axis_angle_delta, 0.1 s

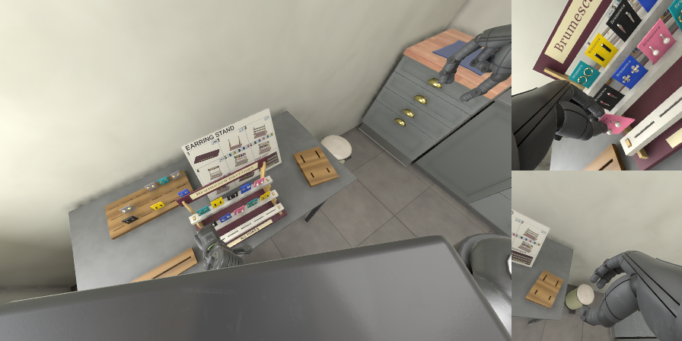R 359 -401 1371, 0 0 -100, 100 0 0, 36, tips 13 15 104, 20 63 105, 5 63 105, -9 34 56, -18 32 50. L 261 119 924, 4 22 -97, -92 -37 -12, 0, tips 12 -35 105, 20 -44 106, 6 -46 105, -8 -35 49, -18 -35 44. Base. Camera 117 -13 1576, 51 -7 -86, -14 -99 0

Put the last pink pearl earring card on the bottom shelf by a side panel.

right position: 0.0 0.0 0.0; rotation: 0.53 0.83 0.16 0.1; gripper: 3.6; thumb: 0.0 -0.1 0.0; index: 0.0 0.1 0.0; middle: 0.0 0.0 0.0; ring: 0.0 0.0 0.0; little: 0.0 0.0 -0.1
left position: 0.2 -1.3 -2.3; rotation: -0.52 0.85 0.00 0.7; gripper: 0.0; thumb: 0.1 -0.9 -0.3; index: -0.1 0.5 -0.2; middle: 0.0 0.4 -0.2; ring: 0.0 0.1 0.1; little: 0.0 0.0 0.0
base: 0.0 0.0 0.0
